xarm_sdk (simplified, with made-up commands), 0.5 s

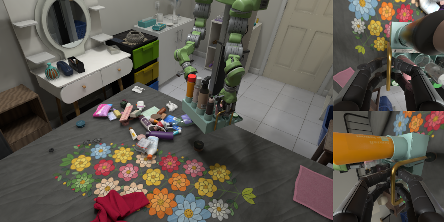R 471 366 450, -1 84 -54, 0 -54 -84, 0, tips 19 5 140, 18 10 147, -18 7 146, -18 -2 144. L 468 620 444, -1 -1 -100, 0 -100 1, 0, tips 19 6 145, 18 -2 144, -18 -4 145, -18 4 144. Base. Camera 1187 1272 1163, -38 -69 -62, -89 46 3
right.set_servo_cartesian([471.0, 366.5, 450.3, -122.5, 0.2, 0.3])
right.set_gripper_position(0)
right.move_thumb(18.6, 4.5, 140.4)
right.move_index(18.4, 9.8, 146.9)
right.move_middle(-18.4, 6.8, 145.7)
right.move_ring(-18.4, -1.6, 144.2)
left.set_servo_cartesian([468.1, 619.6, 444.0, 179.5, 0.6, -0.3])
left.set_gripper_position(0)
left.move_thumb(18.6, 6.2, 145.5)
left.move_index(18.4, -2.1, 144.0)
left.move_middle(-18.4, -4.2, 145.1)
left.move_ring(-18.4, 4.1, 144.1)
base.move(0.0, 0.0, 0.0)

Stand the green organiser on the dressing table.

right.set_servo_cartesian([471.7, 361.9, 454.9, -122.6, 0.1, 0.1])
right.move_thumb(18.1, 38.6, 108.2)
right.move_index(18.4, -47.5, 82.3)
right.move_middle(-18.4, -48.8, 82.3)
right.move_ring(-18.4, 49.0, 83.1)
left.set_servo_cartesian([466.5, 621.3, 451.3, 179.8, 0.3, -0.1])
left.move_thumb(18.6, -39.8, 104.5)
left.move_index(18.4, 48.6, 84.0)
left.move_middle(-18.4, 48.2, 83.0)
left.move_ring(-18.4, -47.5, 85.7)
base.move(11.3, -63.1, -15.1)
